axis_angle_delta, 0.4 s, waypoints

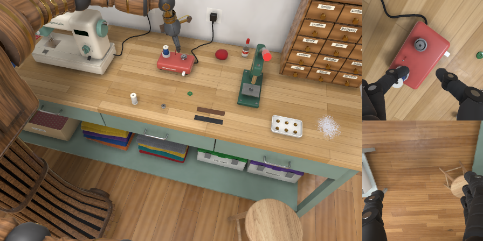R 699 -237 214, 0 0 -100, 0 100 0, 126, tips 0 -75 145, 23 74 147, 0 74 147, -23 74 147. L 440 738 147, 14 9 -99, 50 -87 -1, 43, tips 0 31 145, 23 -102 129, 0 -30 146, -23 -97 134. Camera 746 -253 984, -16 55 -82, 96 27 -1

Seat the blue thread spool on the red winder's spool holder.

right position: 0.0 0.0 0.0
left position: 3.9 -2.5 0.6; rotation: 0.44 -0.90 0.00 8.2; gripper: 4.3; thumb: 0.0 0.1 0.0; index: 0.0 -0.1 -0.1; middle: 0.0 0.1 0.0; ring: 0.0 -0.2 -0.2
